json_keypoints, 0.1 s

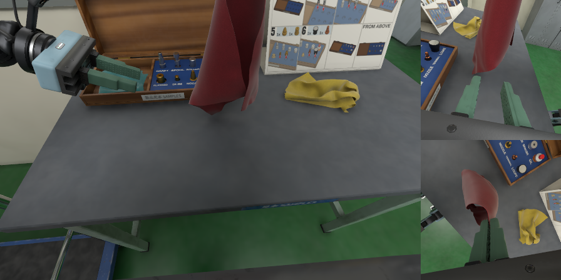R 535 -72 348, 13 -5 -99, 94 -30 14, 2. L 533 123 157, -1 -92 -39, -100 0 0, 31. Base. Head -4 53. Camera 231 -5 354, 60 -4 -80, -7 -100 0
{"right": {"points": [518.8, -67.0, 466.6, 524.5, -69.2, 346.3, 545.0, -75.7, 349.3]}, "left": {"points": [533.4, 233.5, 203.0, 507.4, 122.9, 156.8, 558.1, 122.7, 156.6]}, "base": [0.0, 0.0, 0.000], "head": [-0.069, 0.926]}

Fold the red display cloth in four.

{"right": {"points": [519.6, -64.0, 467.6, 525.9, -67.2, 347.4, 543.9, -75.3, 350.2]}, "left": {"points": [529.8, 224.6, 197.9, 503.7, 113.2, 153.7, 554.4, 113.0, 153.4]}, "base": [0.2, 0.0, 0.000]}
